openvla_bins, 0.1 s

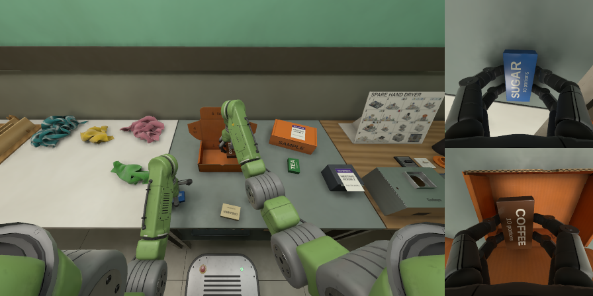R 44 2 787, 1 57 82, -100 2 0, 47, tips 18 -34 146, 18 29 146, -18 30 146, -18 -33 146. L -225 229 701, -10 66 75, 20 75 -63, 42, tips 19 30 146, 18 -29 146, -18 -29 146, -18 29 146. Base. Head 0 50. Camera 700, 0 -64 -76

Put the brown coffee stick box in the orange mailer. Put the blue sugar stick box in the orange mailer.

127 137 138 129 128 129 65 128 128 128 128 128 128 128 128 128 128 128 128 128 128 128 128 128 128 56 128 128 128 128 128 128 128 128 128 128 128 128 128 128 128 128 128
